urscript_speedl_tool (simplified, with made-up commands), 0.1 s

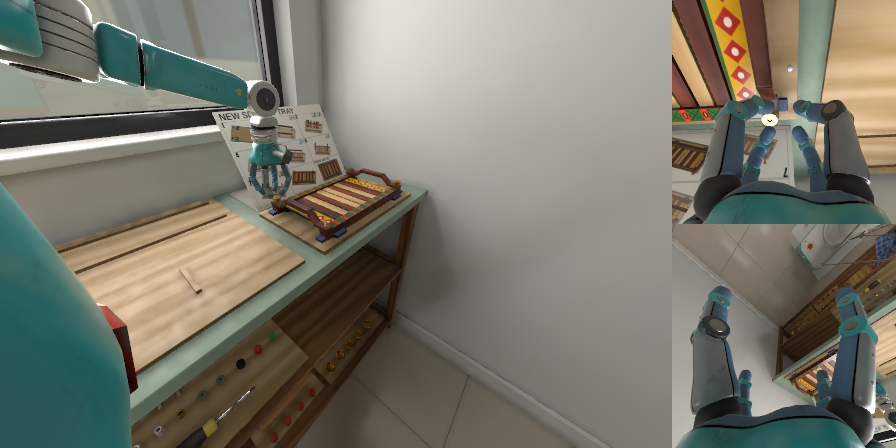R 291 -63 144, 0 100 0, -74 0 67, 126, tips 0 -73 123, 72 0 123, 0 72 123, -72 0 123. L -170 240 554, -1 100 0, 1 0 -100, 33, tips 0 23 123, 23 0 123, 0 -23 123, -23 0 123. Base. Head 42 32. Camera 331, 0 53 85, 100 0 0

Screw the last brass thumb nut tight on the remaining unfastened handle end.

right: speedl(in_tool([0.000, 0.000, 0.000, 0.00, 0.00, 0.00]), a=5)
right: rq_move(0)
right: set_thumb([0.000, 0.000, 0.000])
right: set_index([0.000, 0.000, 0.000])
right: set_middle([0.000, 0.000, 0.000])
right: set_ring([0.000, 0.000, 0.000])
left: speedl(in_tool([-0.050, 0.203, -0.012, -0.04, -0.02, -1.77]), a=5)
left: rq_move(189)
left: set_thumb([0.000, 0.000, 0.000])
left: set_index([0.000, 0.000, 0.000])
left: set_middle([0.000, 0.000, 0.000])
left: set_ring([0.000, 0.000, 0.000])
set_base([0.000, 0.000, 0.00])
set_head([0.00, 0.00])
